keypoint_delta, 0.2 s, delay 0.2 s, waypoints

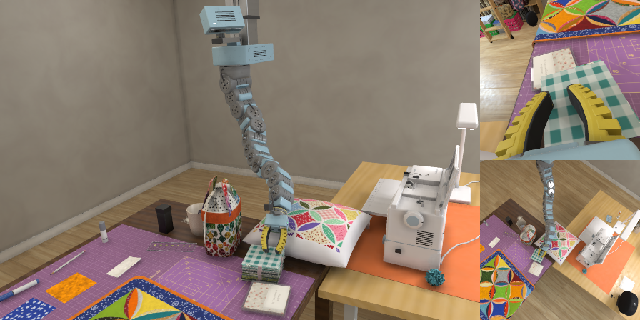R 68 706 1119, -25 57 -78, -95 0 31, 26. Base. Camera 825, -2 31 95, 100 6 0

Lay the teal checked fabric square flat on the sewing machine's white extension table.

R499508498498500502506500498 B500500500
